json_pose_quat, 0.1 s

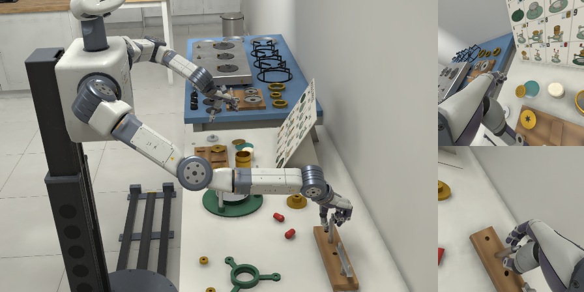R 740 -293 95, 0 0 -100, 86 51 0, 28, tips 15 26 124, 24 68 125, 6 68 125, -10 40 66, -21 39 60. L 442 355 171, 0 0 -100, -70 -71 0, 96, tips 15 28 114, 21 -122 114, 4 -123 115, -12 -122 112, -29 -119 91. Base. Camera 390 -1558 1047, 1 89 -47, 100 -4 -4
{"right": {"position": [0.740, -0.293, 0.095], "rotation": [0.001, -0.497, -0.868, 0.001], "gripper": 0.028, "thumb": [0.015, 0.026, 0.124], "index": [0.024, 0.068, 0.125], "middle": [0.006, 0.068, 0.125], "ring": [-0.010, 0.040, 0.066], "little": [-0.021, 0.039, 0.060]}, "left": {"position": [0.442, 0.355, 0.171], "rotation": [0.000, 0.926, -0.378, -0.001], "gripper": 0.096, "thumb": [0.015, 0.028, 0.114], "index": [0.021, -0.122, 0.114], "middle": [0.004, -0.123, 0.115], "ring": [-0.012, -0.122, 0.112], "little": [-0.029, -0.119, 0.091]}, "base": [0.000, 0.000, 0.000]}

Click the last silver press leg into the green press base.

{"right": {"position": [0.740, -0.293, 0.096], "gripper": 0.021, "thumb": [0.015, 0.031, 0.124], "index": [0.024, 0.064, 0.125], "middle": [0.006, 0.064, 0.125]}, "left": {"thumb": [0.015, 0.028, 0.113], "index": [0.021, -0.121, 0.114], "middle": [0.004, -0.123, 0.114], "ring": [-0.012, -0.123, 0.111], "little": [-0.028, -0.119, 0.090]}}
